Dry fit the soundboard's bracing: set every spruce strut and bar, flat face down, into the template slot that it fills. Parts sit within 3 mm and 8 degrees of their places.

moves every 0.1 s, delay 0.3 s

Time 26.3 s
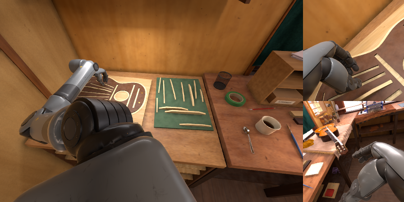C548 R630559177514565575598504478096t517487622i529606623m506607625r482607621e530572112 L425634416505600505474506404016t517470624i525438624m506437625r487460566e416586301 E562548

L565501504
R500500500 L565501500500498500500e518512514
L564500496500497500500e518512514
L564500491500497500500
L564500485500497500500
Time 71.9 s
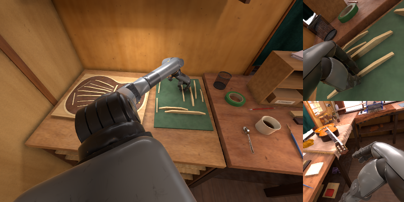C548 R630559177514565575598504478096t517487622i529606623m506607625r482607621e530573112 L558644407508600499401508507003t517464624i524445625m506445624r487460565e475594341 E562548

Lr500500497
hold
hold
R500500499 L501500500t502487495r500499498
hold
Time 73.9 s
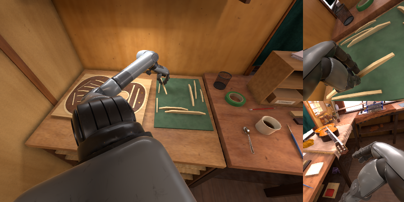C548 R630559177514565575598504478096t517487622i529606623m506607625r482607621e531572112 L522630409508600502402508481002t517464623i524446625m506445624r487458557e445592332 E562548

L438499504500482501500
L438500504500482501500
L438500504500482501500
L438500504500482501500
L439499503500482501500
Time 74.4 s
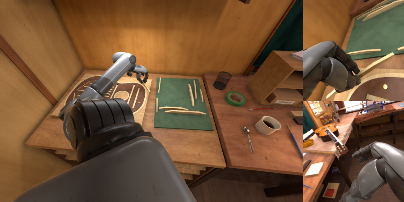C548 R630559177514565575598504478096t517487622i529606623m506607625r482607621e531572112 L486630412507600505415508448002t517464623i524446625m506445624r487458557e431593318 E562548

L439499503500483501500
L439500504501484501500
L439500505501485501500
L439500504500486501500
L440500504500487501500
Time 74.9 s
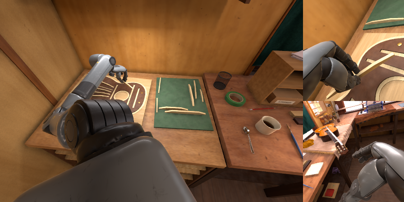C548 R630559177514565575598504478096t517487622i529606623m506607625r482607621e531573112 L452630415504600506436508423002t517464623i524446625m506445624r487458557e423593307 E562548

L445502503500489501500
L454506503500492500500
L467511503500494500500
L479515502500496501500
L489516500
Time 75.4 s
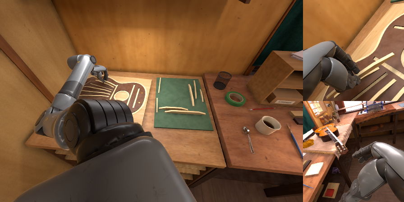C548 R630559177514565575598504478096t517487622i529606623m506607625r482607621e531573112 L423631417502600507455507411002t517464623i524446625m506445624r487458557e420590305 E562548

L497513500
L500507499
hold
L500500500
L500500500
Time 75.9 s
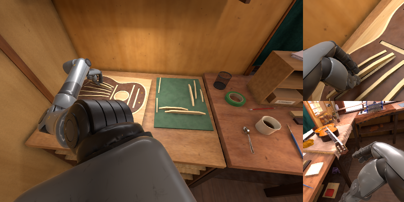C548 R630559177514565575598504478096t517487622i529606623m506607625r482607621e531573112 L413639418502600507460507408002t517464623i524446625m506445624r487458557e421590307 E562548

hold
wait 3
L500500500500498499500t503487496m500505498r500499499
L500501499500497499500
L500504499500498499500
L500506500
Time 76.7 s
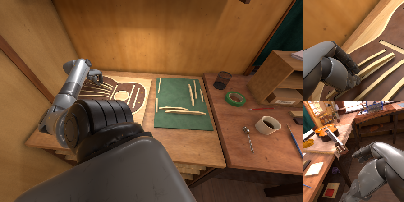C548 R630559177514565575598504478096t517487622i529606623m506607625r482607621e530572112 L412639418502600507461507408002t517464623i524446625m506445624r487458557e421590307 E562548

L501506501500498500500
L501505502
L501503501500499500500
L500501500
hold
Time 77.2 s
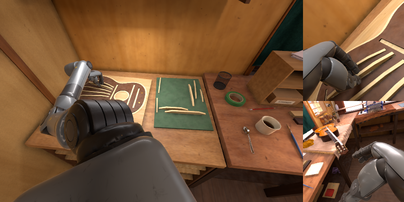C548 R630559177514565575598504478096t517487622i529606623m506607625r482607621e531572112 L413641418503600507465508407002t517464623i524446625m506445624r486457556e422591306 E562548

hold
L499497499500502501500
L498496499501503502500
L499499500
L500503500500499500500
L501503501
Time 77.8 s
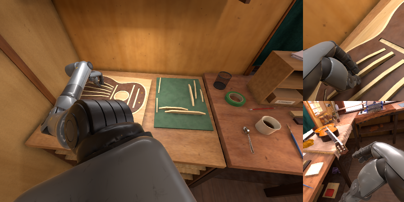C548 R630559177514565575598504478096t517487622i529606623m506607625r482607621e530573112 L413641418502600507464507407002t517464623i524446625m506445624r486457556e422591306 E562548

hold
hold
hold
L500502500500501498500
L500503501499502496500
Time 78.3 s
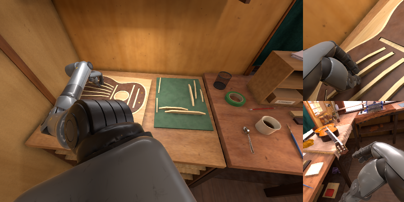C548 R630559177514565575598504478096t517487622i529606623m506607625r482607621e530572112 L412642418501600508464508407002t517464623i524446625m506445624r486457556e422591306 E562548

L500503501
hold
L500501499500500499500
hold
hold
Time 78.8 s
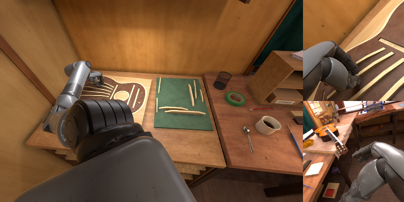C548 R630559177514565575598504478096t517487622i529606623m506607625r482607621e530573112 L413643419505600507462508408002t517464623i524446625m506445624r486457556e422591308 E562548

hold
L500500500499500500500t501493498i500504498m500502499
Lt500499500i500501500m500501500
L500500501499500501500t500501500i500499500m500499500
Lt500502500i500499500m500498500
Lt500502500i500498500m500498500
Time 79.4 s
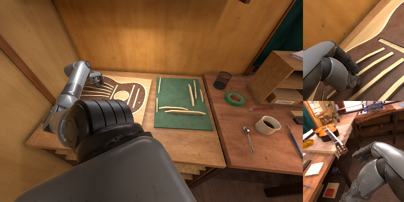C548 R630559177514565575598504478096t517487622i529606623m506607625r482607621e530573112 L413643419506600506462508408002t517464623i524445625m506445624r486457556e422591308 E562548

Lt500503500i500497500m500497500
Lt500506500i501493500m500495500r500502504
Lt500507500r500503506
Li500496500r500502507
L500496500t500504500r500501506
